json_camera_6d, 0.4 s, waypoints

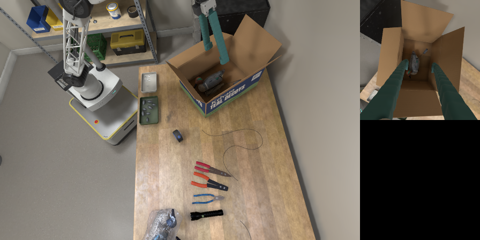R 191 -356 999, 33 39 86, 51 70 -51, 115. Camera 1891, -10 -38 -92
{"arm": {"position": [0.191, -0.356, 0.999], "rotation": [0.799, -0.601, -0.029, 0.505, 0.696, -0.511], "gripper": 0.115}}

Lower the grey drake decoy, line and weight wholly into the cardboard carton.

{"arm": {"position": [0.209, -0.388, 0.924], "rotation": [0.769, -0.632, -0.099, 0.480, 0.673, -0.563], "gripper": 0.115}}
